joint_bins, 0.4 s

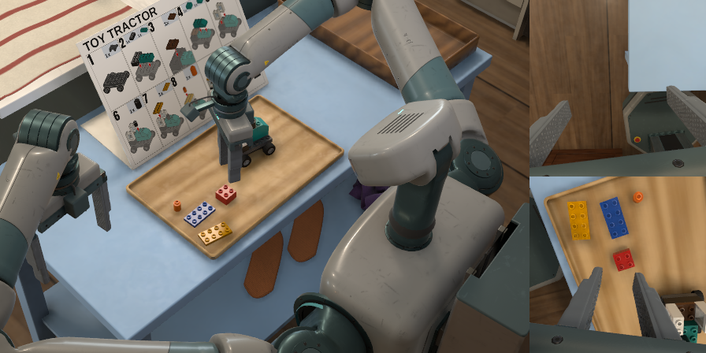R joints 113 36 -111 119 -77 75 19, 514 -152 108, 0 -1 -100, 86 -51 0, 41. L joints 111 49 -87 113 -69 102 -113, 518 252 248, 0 0 -100, 0 -100 0, 128. Torso joints 579. Camera -217 749 1358, 39 -55 -74, -79 -61 3

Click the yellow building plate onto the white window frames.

111 95 130 131 112 118 139 83 128 128 128 128 128 128 128 255 128
